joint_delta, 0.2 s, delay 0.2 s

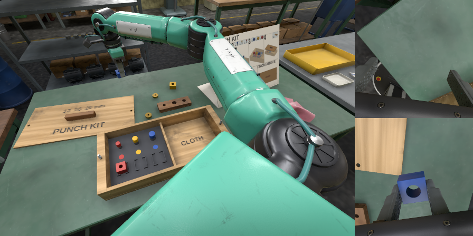R joints 96 34 -94 62 -85 91 -48, 751 -299 930, -1 1 -100, 97 -23 -1, 38. L joints 92 47 -79 114 97 -101 91, 519 204 978, -1 0 -100, 40 -92 0, 110. Torso joints 539. Base. Head -44 49. Camera 114 -57 1326, 47 -45 -76, -69 -73 0

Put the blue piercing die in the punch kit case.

R499498500495500500497462 L500498499497499500499500 B479567399 E501500
